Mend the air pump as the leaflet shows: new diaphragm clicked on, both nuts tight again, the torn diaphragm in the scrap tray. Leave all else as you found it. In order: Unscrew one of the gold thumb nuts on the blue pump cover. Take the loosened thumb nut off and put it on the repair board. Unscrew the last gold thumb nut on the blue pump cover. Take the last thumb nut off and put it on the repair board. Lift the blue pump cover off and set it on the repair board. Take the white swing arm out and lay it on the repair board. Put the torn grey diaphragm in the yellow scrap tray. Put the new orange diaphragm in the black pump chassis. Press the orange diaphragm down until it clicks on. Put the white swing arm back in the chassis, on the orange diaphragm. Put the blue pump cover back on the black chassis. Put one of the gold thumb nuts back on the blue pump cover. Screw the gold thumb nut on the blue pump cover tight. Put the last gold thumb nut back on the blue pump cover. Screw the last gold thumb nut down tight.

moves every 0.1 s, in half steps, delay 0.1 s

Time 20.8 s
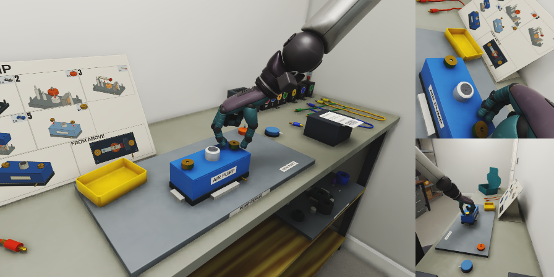C526 R519568383499600500405499531032t515523624i524570625m506570625r490540566l478539559e603448381

R504498496500652500500e445574512
R502498496500652500500
R502498494500652498500e408578499
R502500494500652498500
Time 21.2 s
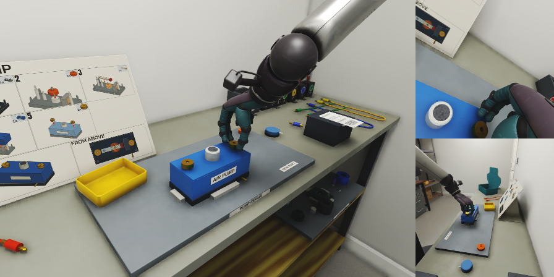C526 R519567384499600500459500591032t515523624i524570625m506570625r490540566l478539559e598459383

R502500494500652498500e407586485
R502500494500650498500t500505500i500495500m500495500
R504500494500636498500
R504500494498612498500t500505500i500495500m500495500
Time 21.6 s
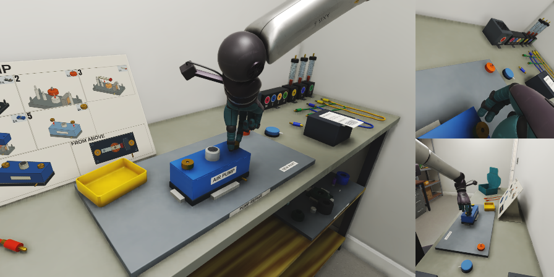C526 R519568384499600501548500588027t515526624i524568626m506567625r490540566l478539559e581474381

R504500494500548498500t500504500i500495500m500495500
R502500494500480498500t501504500i500495500m500495500e506494502
R502500496500418498500t501499500i500494500m500499500
R502500496500380500500t500502499i500498499m500498499
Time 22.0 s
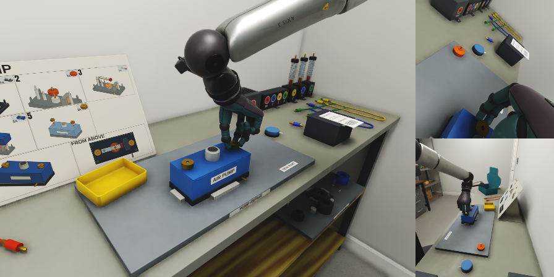C526 R519568384500600501571500570020t515529625i524563626m506564626r490540566l478539559e578477380

R502498496500360500500t499505499i499498499m500497499r500500498l501500499e571430517
R504498494500352500500r500500497l501500497
R504498494500350500500t499506499e593428511
R506498494500350500500t499505499r500500497e598430505
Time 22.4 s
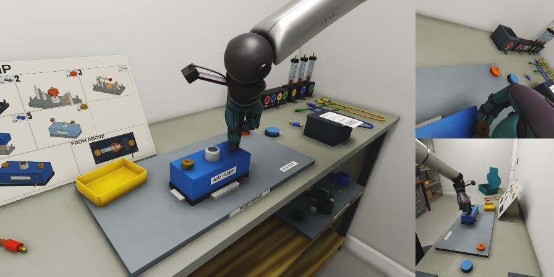C526 R519568383500600500509500600019t515529625i524561625m506563626r491540564l479539558e588467382

R506498494500350500500r499501498l500501498
R508498497502350500500
R508498497502348500500
R508498499500348500500
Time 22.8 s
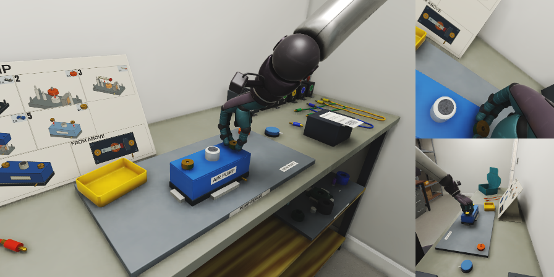C526 R519568383500600500433500574019t515529625i523562625m506563626r490541561l479540555e601455383

R508498501500348500500
R506498502498350500500e461476491
R506498502498350500500
R506498502498350500500e432522499
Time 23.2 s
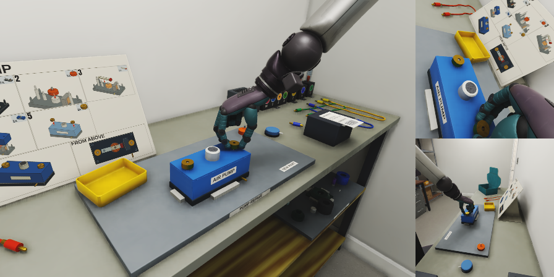C526 R519568383500600501400500500018t515529625i523562625m506563626r490541561l479540555e600446381

R506498504500350500500
R504498504500350500500
R502500504500350498500
R502500504500352498500
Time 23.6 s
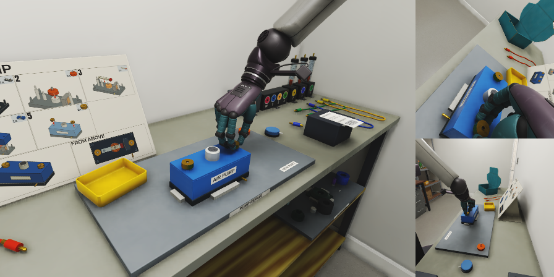C526 R520568383499600501440500420018t515529625i523562625m506564626r490541561l479540555e586453380

R500498502500366498500
R500498500500384498500
R500494500500416498500
R500492500500446498500
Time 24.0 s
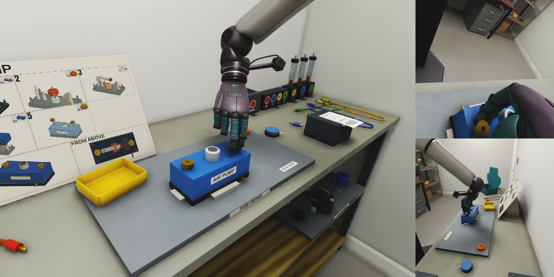C526 R520568383499600501502501400018t515529625i523562625m506564626r490541561l479540555e574458378

R500490500
hold
hold
R500494498
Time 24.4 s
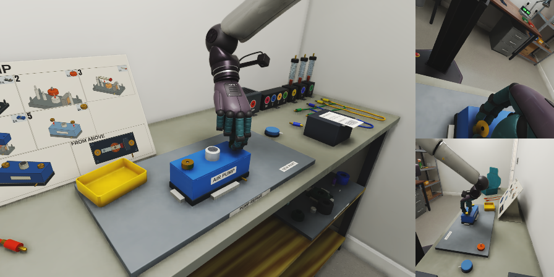C526 R520567384500600500525500403019t515529625i523562626m506564626r490541561l479540555e569460376

hold
hold
R502496498500528500500t499502499i500499500m500498499
R502500498500560500500t499500500i499500500m500501500
R502500498500594500500t500498500i500502500m500502500
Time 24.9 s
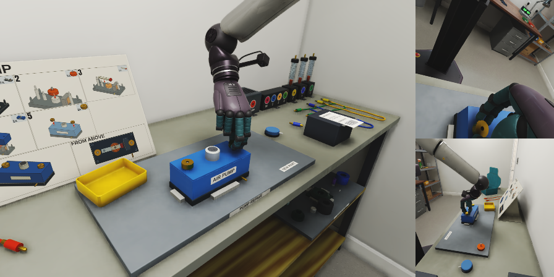C526 R520567383500600500519500402020t515529625i524562626m506564626r490541561l479540555e571459377

R502502500500618502500t500496500i500504500m500504500
R504500500500630502500t501494500i500508500m500506500r500500501l500500501
R506500498500636502500t500496500i500506500r500500502l500499502e595448513
R506498498500638502500t500499500m500502499r500499503l501499503
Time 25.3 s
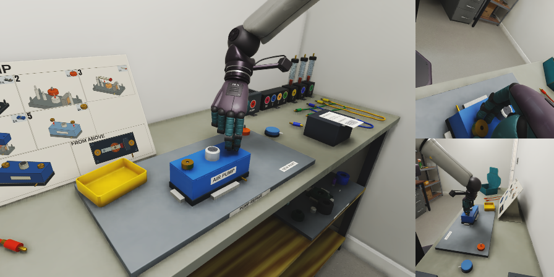C526 R520568383500600501458501409030t515524625i523568626m506570626r490541562l478540556e585453380

R506498498500640502500r500500502
R504498498500640502500r500500502l500500502
R504500498500640502500m500499500r500500502
R506500496500640500500l500500501
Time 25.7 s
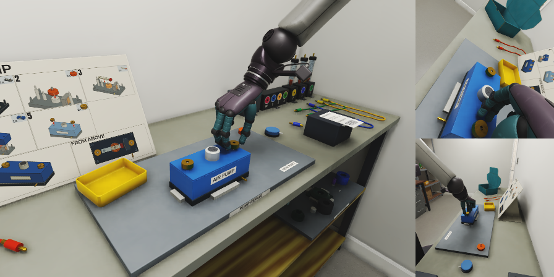C526 R519567383500600501411500455032t515524625i523570626m506570625r490540565l479539558e595447380

R506500496500640500500
R506500496500640500500e539542513
R504500496500640500500
R504500496500638500500e495574518
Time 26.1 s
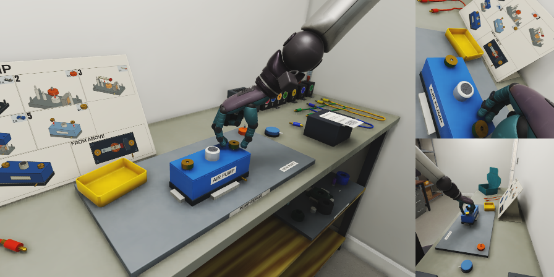C526 R519568383500600500408500539031t515524625i523570626m506569625r490540566l478539559e604450382

R504498496500638500500
R504500496500638500500e433574507
R502500496502638498500e418576502
R500500496502638498500
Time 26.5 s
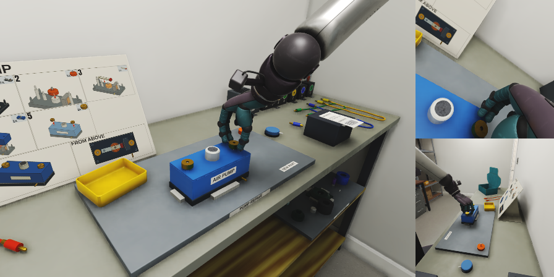C526 R519567384499600499460500592031t515524625i523570626m506569625r490540566l478539559e596461383

R500500496500638498500
R502500496500640498500e417572486
R502500494500638498500t500506500i500494500m500495500
R502500494500626498500
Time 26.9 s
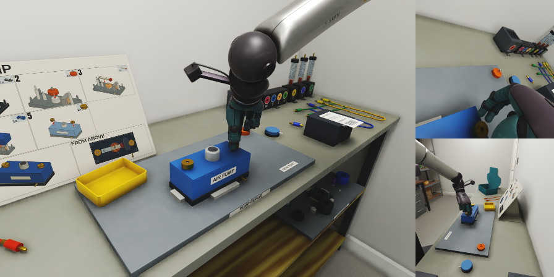C526 R519567384499600500525500597031t515524625i523570626m506569625r490540566l478539559e586470382

R502500496500602498500t500506500i500494500m500494500
R502502496500542498500t500501500i500493500m500494500e483526493
R502502498500476498500i500494500m500494500
R502500496500416500500t501504499i500498499m500498499
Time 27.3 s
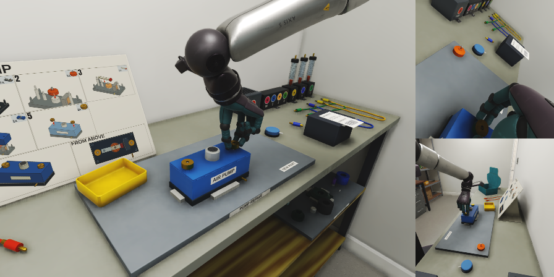C526 R519568383500600501574500568020t514528625i524563626m507563626r490540566l478539559e579478380

R500500496500378500500t501507498i500499498r500500498l501500498e555446518
R500500494500360500500r500500497
R502500496500352500500r500500497l500500497
R504498496500350500500t500505499i499498500m500498499r500500497e595426511
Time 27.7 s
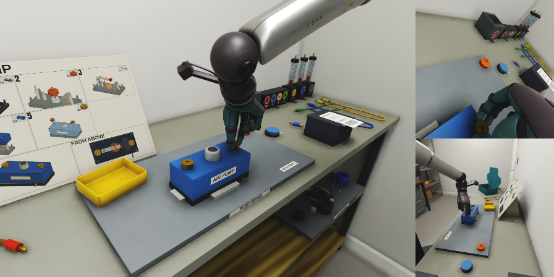C526 R519568383500600500520500598018t515530624i524563625m506563625r490540564l479539557e588468383

R504498496500350500500
R504498496502350500500
R506498496502350500500r500501499l501501499e571428491
R506498496500348500500
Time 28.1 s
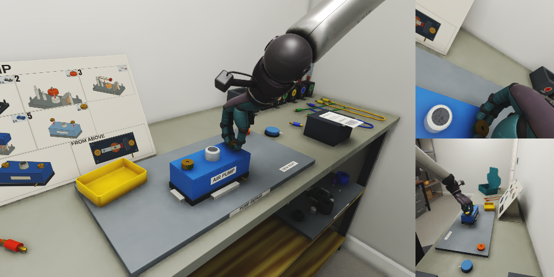C526 R519568383500600500441500581019t515529624i523562625m506563625r490540562l478539556e602456383

R506498496500348500500
R506498498500350500500
R506498498498350500500
R506498498498350500500e440496495
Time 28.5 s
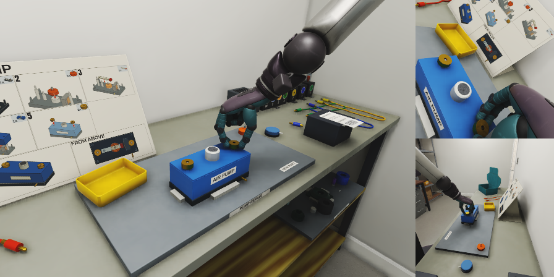C526 R519568383500600501402500521018t515529624i523562625m506563625r490541561l479540555e602447381

R506498500498350500500
R506500500498350500500
R504500500498350498500
R504500500500350498500
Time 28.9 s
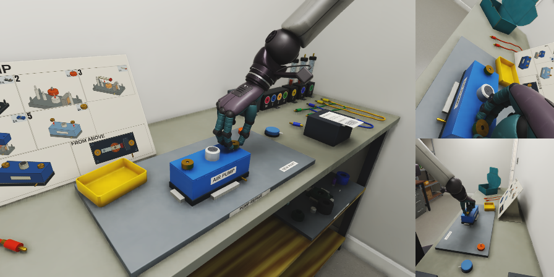C526 R520568383499600501419500442018t515530624i523563626m506563625r490541561l479540555e593448380

R502498500500352496500
R502498500500366498500t498504499i500497499
R502498498498384496500
R502494498498416498500
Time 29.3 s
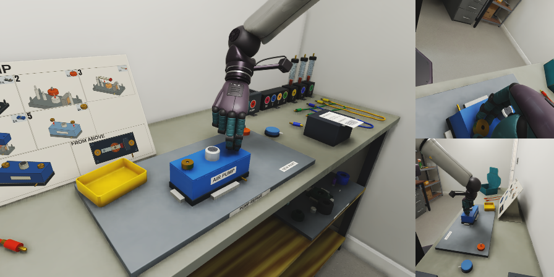C526 R520568384499600501494501400018t514530624i524563625m506564625r490541561l479540555e574458378

R502492498498446498500
R502490498
R502492498
Rt501505499m500497499
